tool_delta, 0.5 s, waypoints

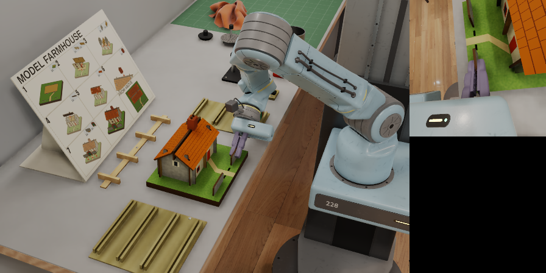R 75 802 1049, -32 57 -76, -92 0 39, 3. Base. Camera 838, 0 58 81, 100 0 0

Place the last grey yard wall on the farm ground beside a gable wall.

R498500501500500500511 B500500500
